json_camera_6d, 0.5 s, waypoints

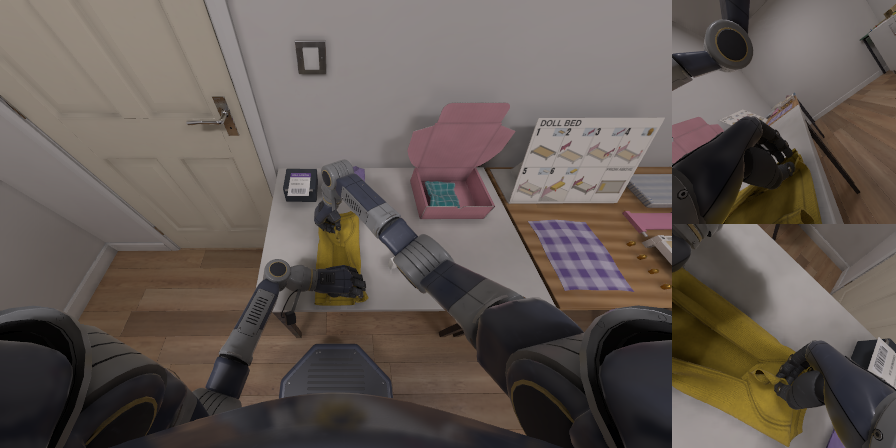R 2 15 791, 47 49 73, -88 26 40, 0, tips 16 42 123, 21 58 126, 4 55 125, -13 51 122, -27 53 110. L 59 204 675, 58 46 67, -81 32 49, 6, tips 15 -37 124, 21 -58 125, 4 -58 125, -13 -57 121, -28 -59 109. Base. Head 0 56. Camera 1486, 0 -56 -83
{"right": {"position": [0.002, 0.015, 0.791], "rotation": [-0.006, 0.833, -0.554, -0.881, 0.258, 0.397], "gripper": 0.000, "thumb": [0.016, 0.042, 0.123], "index": [0.021, 0.058, 0.126], "middle": [0.004, 0.055, 0.125], "ring": [-0.013, 0.051, 0.122], "little": [-0.027, 0.053, 0.110]}, "left": {"position": [0.059, 0.204, 0.675], "rotation": [-0.005, 0.829, -0.560, -0.812, 0.324, 0.486], "gripper": 0.006, "thumb": [0.015, -0.037, 0.124], "index": [0.021, -0.058, 0.125], "middle": [0.004, -0.058, 0.125], "ring": [-0.013, -0.057, 0.121], "little": [-0.028, -0.059, 0.109]}, "base": [0.000, 0.000, 0.000], "head": [0.000, 0.978]}

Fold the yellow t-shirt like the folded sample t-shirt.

{"right": {"position": [-0.001, 0.016, 0.793], "rotation": [-0.005, 0.833, -0.554, -0.881, 0.259, 0.397], "gripper": 0.000, "thumb": [0.016, 0.050, 0.121], "index": [0.021, 0.050, 0.123], "middle": [0.004, 0.054, 0.124], "ring": [-0.013, 0.051, 0.122], "little": [-0.027, 0.053, 0.110]}, "left": {"position": [0.059, 0.199, 0.667], "rotation": [-0.005, 0.831, -0.557, -0.875, 0.267, 0.405], "gripper": 0.025, "thumb": [0.015, -0.026, 0.124], "index": [0.021, -0.067, 0.125], "middle": [0.004, -0.067, 0.125], "ring": [-0.013, -0.068, 0.121], "little": [-0.028, -0.069, 0.109]}, "base": [0.000, 0.000, 0.000], "head": [0.000, 0.978]}
